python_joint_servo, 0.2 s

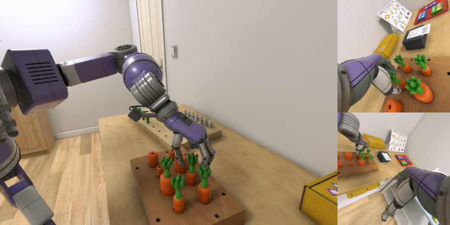R joints 156 20 -79 131 -87 100 -69, 355 16 282, 0 0 -100, 100 0 0, 96, tips 15 -12 123, 21 106 124, 4 106 125, -13 107 122. L joints -33 120 57 105 59 -57 67, 597 304 109, 3 6 -100, -98 -18 -4, 40, tips 15 -19 125, 24 -75 125, 6 -75 125, -10 -40 66. Torso joints 308. Base. Camera 781 -59 391, -53 78 -32, 84 55 -5
right.servo_j([2.731, 0.356, -1.381, 2.290, -1.522, 1.742, -1.212])
right.gripper.move(0.096)
right.move_thumb(0.015, -0.012, 0.123)
right.move_index(0.021, 0.106, 0.124)
right.move_middle(0.004, 0.106, 0.125)
right.move_ring(-0.013, 0.107, 0.122)
left.servo_j([-0.571, 2.094, 1.000, 1.839, 1.034, -0.990, 1.167])
left.gripper.move(0.040)
left.move_thumb(0.015, -0.019, 0.125)
left.move_index(0.024, -0.075, 0.125)
left.move_middle(0.006, -0.075, 0.125)
left.move_ring(-0.010, -0.040, 0.066)
torso.move(0.308)
base.move(0.000, 0.000, 0.000)

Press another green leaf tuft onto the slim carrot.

left.servo_j([-0.553, 2.093, 1.003, 1.840, 1.053, -1.003, 1.153])
left.move_index(0.024, -0.075, 0.126)
